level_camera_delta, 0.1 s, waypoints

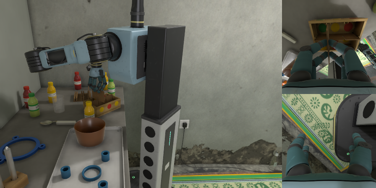R 180 928 1173, 20 97 -14, -56 0 -83, 112, tips 19 -66 131, 19 66 131, -19 66 131, -19 -66 131. L -230 429 1090, 2 100 -5, 69 2 73, 0, tips 19 4 130, 19 -9 130, -19 -7 130, -19 6 130. Base. Camera 1359, 1 38 93, 100 -3 0

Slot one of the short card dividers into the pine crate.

R500500500t500500500i500500500m500500500r500500500 L500511500500500500500t500489494i500517491m500516492r500484492 B500500500
